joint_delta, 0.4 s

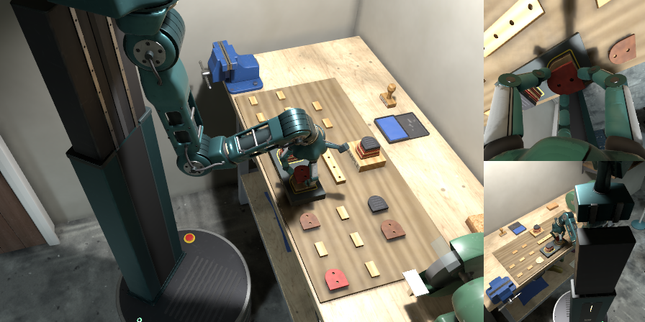R joints -21 3 121 30 -95 140, 371 169 930, 0 0 -100, -32 -95 0, 50, tips 0 -33 152, 28 16 151, -29 17 152. Torso joints 750. Base. Camera 550 -613 1870, -28 60 -75, 91 41 -1

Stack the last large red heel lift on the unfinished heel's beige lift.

R501482463499548472495t500499500i501500500m499500500 B500500500
